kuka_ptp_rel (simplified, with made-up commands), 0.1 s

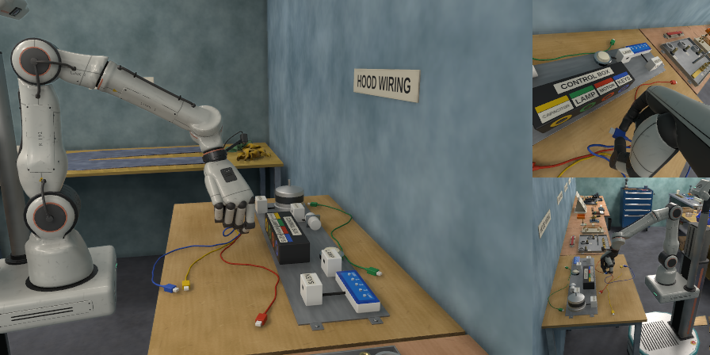R joints 0 -4 124 -42 62 72, 510 -47 52, 0 26 -96, 30 -92 -25, 3, tips 24 49 154, 26 82 157, 9 64 89, -14 61 80, -31 60 72. Torso joints 411. Base. Camera 251 -1172 483, 29 93 -24, 95 -30 -2

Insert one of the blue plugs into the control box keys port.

PTP_REL {A1 -0.03, A2 1.00, A3 -0.33, A4 -3.34, A5 1.30, A6 5.29}
GRIP(0.5)
